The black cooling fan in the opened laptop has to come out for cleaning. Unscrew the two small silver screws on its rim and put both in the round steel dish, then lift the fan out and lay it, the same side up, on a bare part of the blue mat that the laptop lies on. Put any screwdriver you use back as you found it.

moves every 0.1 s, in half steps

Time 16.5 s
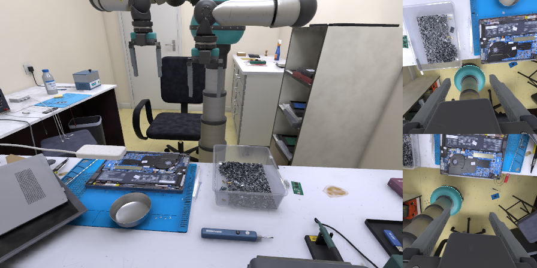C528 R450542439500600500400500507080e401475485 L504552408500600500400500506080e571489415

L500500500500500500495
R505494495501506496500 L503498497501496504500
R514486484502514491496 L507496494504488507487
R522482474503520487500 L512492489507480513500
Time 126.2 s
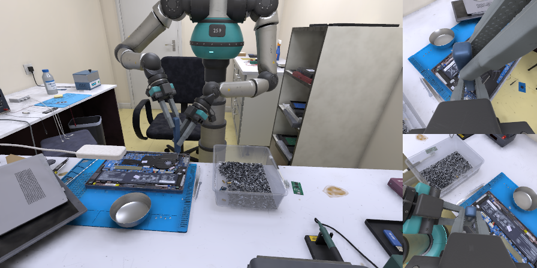C528 R479578404537582457424500435019e417527484 L479596404447571454434500575019e572550462

hold
hold
hold
hold
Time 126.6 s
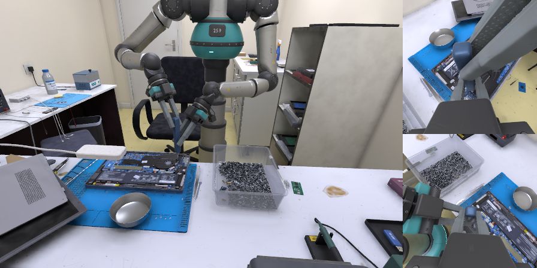C528 R479578404537582457424500435019e417527484 L479596404447571454434500575019e572550462

hold
hold
hold
hold
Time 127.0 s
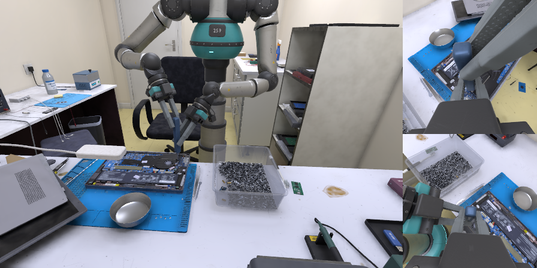C528 R479578404537582457424500435019e417527484 L479596404447571454434500575019e572550462

hold
hold
hold
hold
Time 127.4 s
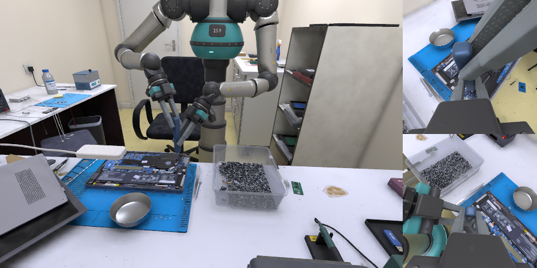C528 R479578404537582457424500435019e417527484 L479596404447571454434500575019e572550462

hold
hold
hold
R498502500 L500502500
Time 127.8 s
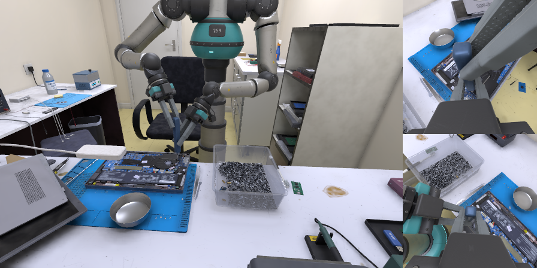C528 R479578404537582457424500435019e417527484 L479596404447571454434500575019e572550462

L500504500
R500504502 L500504500
R500504502 L502504500
R500504502 L502506500
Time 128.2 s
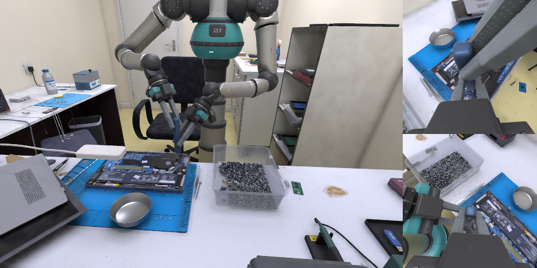C528 R479578404537582456424500435019e417527485 L479597404447571453434500575019e571550462

R499506502
R498508500 L500508500
R498510500 L500510502
L500510502502500500500
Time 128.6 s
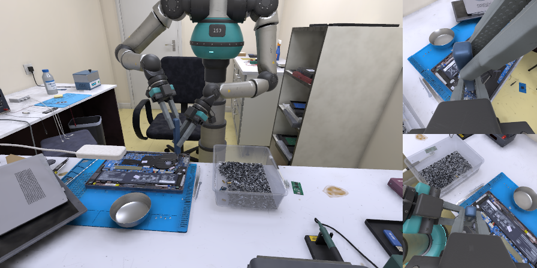C528 R479579404537582456424499434019e417527485 L479597404446570453434500575019e571550462

hold
hold
hold
hold
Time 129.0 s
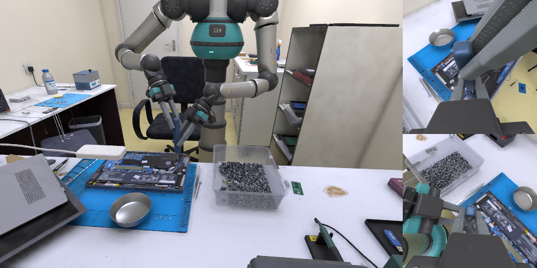C528 R479579404538582456424500435019e417527485 L479597404446570453434500575019e572550462

hold
hold
hold
hold
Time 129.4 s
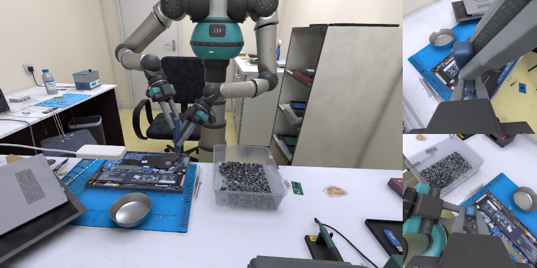C528 R479579404538582456424500435019e417527485 L479597404446570453434500575019e572550462

hold
hold
hold
hold
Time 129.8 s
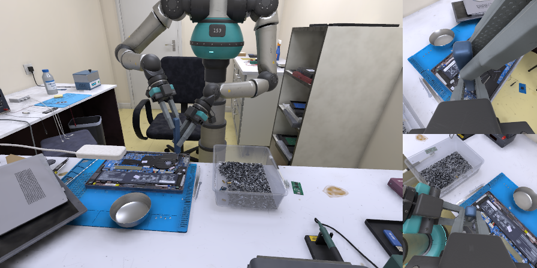C528 R479579404538582456424500435019e417527485 L479597404446570453434500575019e572550462

hold
hold
hold
hold
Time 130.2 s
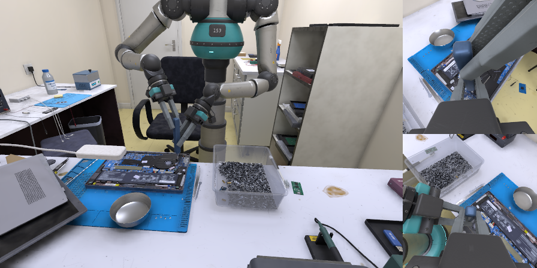C528 R479579404538582456424500435019e417527485 L479597404446570453434500575019e572550462

R499510502 L500510502
R499512502 L500512502
hold
hold
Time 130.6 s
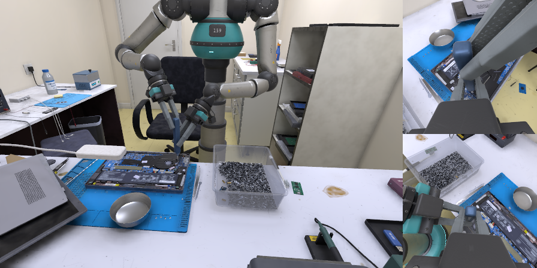C528 R479579404538582456424500435019e417527485 L479597404446570453434500575019e571550462

hold
hold
hold
hold
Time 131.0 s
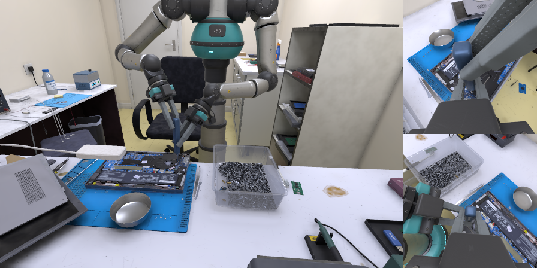C528 R479579404537582456424499435019e417527485 L479597404446570453434500576019e571550462

hold
hold
hold
hold
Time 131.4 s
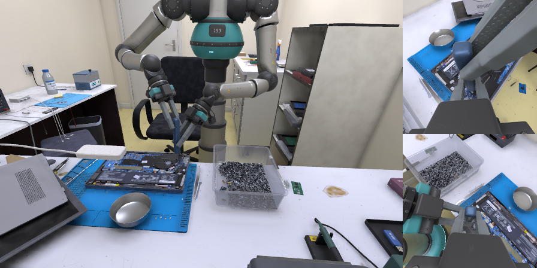C528 R479579404538581456424499435019e417527485 L479597404446570453434500575019e571550462

hold
hold
hold
hold
